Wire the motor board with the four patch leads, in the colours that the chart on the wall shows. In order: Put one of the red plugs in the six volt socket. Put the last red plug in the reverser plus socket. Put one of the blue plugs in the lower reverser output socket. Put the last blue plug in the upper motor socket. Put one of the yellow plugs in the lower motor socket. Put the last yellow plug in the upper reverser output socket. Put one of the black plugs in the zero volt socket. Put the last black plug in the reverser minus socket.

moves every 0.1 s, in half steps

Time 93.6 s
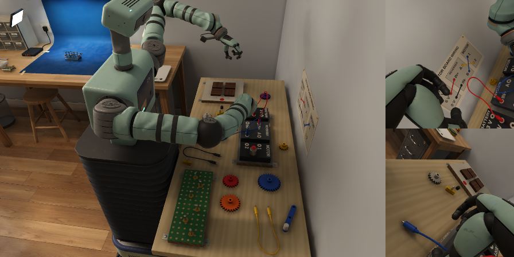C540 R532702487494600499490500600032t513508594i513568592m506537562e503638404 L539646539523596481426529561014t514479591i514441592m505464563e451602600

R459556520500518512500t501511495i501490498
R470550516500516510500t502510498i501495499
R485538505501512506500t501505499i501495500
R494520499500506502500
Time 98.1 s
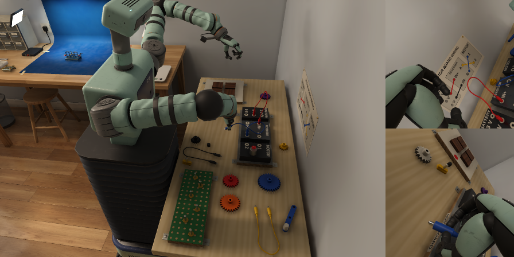C540 R531703486513598488524508597001t514528590i516547591m506537553e503615412 L539646539522596481426529561014t514479591i514441592m505464563e451602600

R522462480487524475500e493464513
R529468479487524473500e496482509
R533476478488522471500e498490512
R535482477490522471500
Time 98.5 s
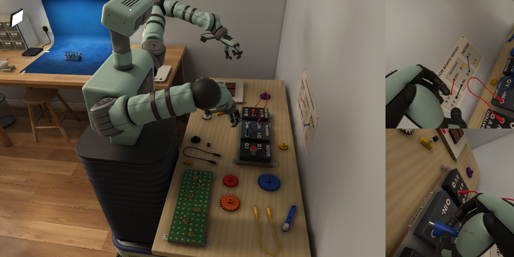C540 R539696482530592475542511590001t514528590i516547591m506537553e502609414 L539646539523596481426529561014t514479591i514441592m505464563e451602600

R538490473487524473500
R541496470487524473500
R543500470487522473500
R543502470487522473500
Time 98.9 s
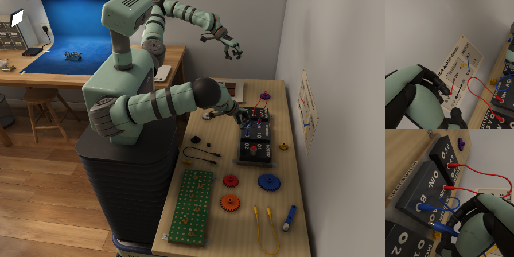C540 R549695475542582460559508580001t514528590i516547591m506537553e502611417 L539646539523596481426529561014t514479591i514441592m505464563e451602600

R541508470487522473500
R538512473489520475500
R533514476490518478500
R531520480490516480500
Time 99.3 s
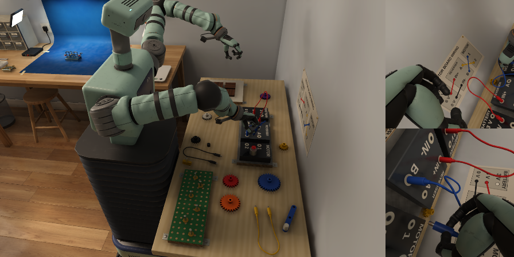C540 R558698469549569447572502569001t514528590i516547591m506537553e503617422 L539646539523596481426529561014t514479591i514441592m505464563e451602600

R524526480491512482500e505558507
R517530485495510487500
R510530490497506493500
R501524496
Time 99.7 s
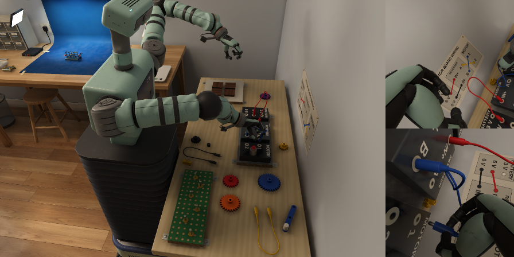C540 R563704466551562440577498564001t514528590i516547591m506537553e503628424 L539646539523596481426529561014t514479591i514441592m505464563e451602600

R496512499
hold
hold
R498498498
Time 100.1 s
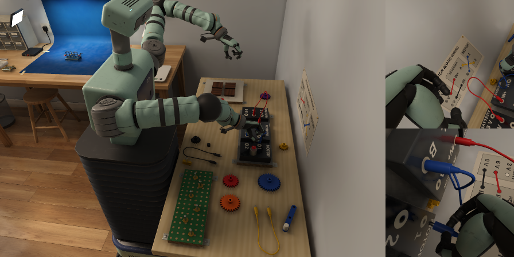C540 R563706466551562440577498564001t514528590i516547591m506537553e503629424 L539646539523596481426529561014t514479591i514441592m505464563e451602600

hold
R499502496503502496500
R499504496503504495500e501522496
R499504496503504496500
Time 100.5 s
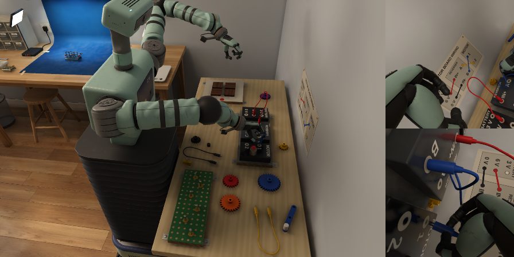C540 R563708466551561440578496562001t514528590i516547591m506537553e503631424 L539646539523596481426529561014t514479591i514441592m505464563e451602600

R499506496e500524492
R498506498
R498504500
R496502501
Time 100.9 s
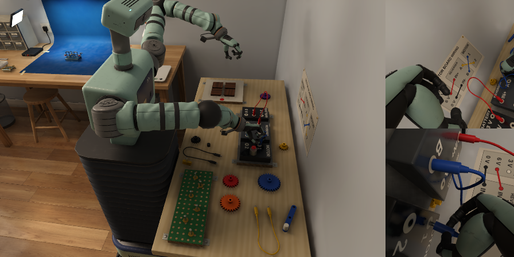C540 R563709466551562440579495562001t514528590i516547591m506537553e503635423 L539646539523596481426529561014t514479591i514441592m505464563e451602600

R493502503
hold
R494502499
R494502499
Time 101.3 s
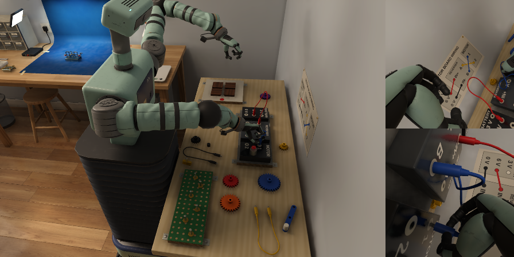C540 R563709466551562440579495562001t513528590i516547591m506537553e503635423 L539646539523596481426529561014t514479591i514441592m505464563e451602600

hold
hold
R495504497t503513493i503487492m500501500
R495506497500500498500t504521488i504481486
